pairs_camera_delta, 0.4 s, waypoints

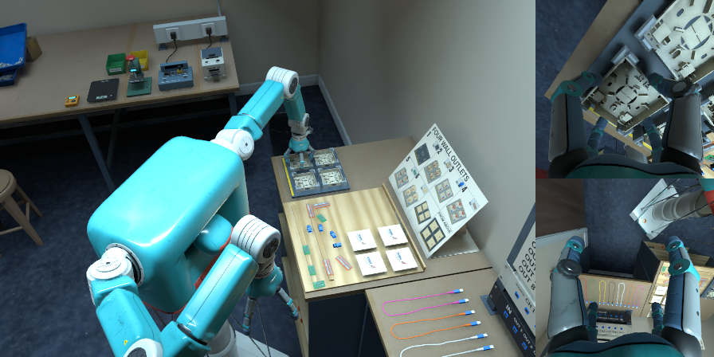R -8 262 967, 6 72 69, 47 -63 62, 126, tips 0 -73 123, 72 0 123, 0 72 123, -72 0 123. L 137 -80 1967, 6 72 69, 99 -15 7, 81, tips 0 48 123, 47 0 123, 0 -46 123, -47 0 123. Base. Camera 2170, -7 -72 -69

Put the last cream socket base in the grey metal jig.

R: position x=+0 y=+0 z=+0 | L: position x=-2 y=+3 z=+3 rotation rx=+0.1 ry=+0.0 rz=+0.0 grip=-15 thumb thumb_x=+0 thumb_y=-14 thumb_z=-1 index index_x=-22 index_y=+2 index_z=-3 middle middle_x=+0 middle_y=+21 middle_z=-4 ring ring_x=+22 ring_y=+2 ring_z=-3 | base forward=+0 left=+0 turn_left=+0.0
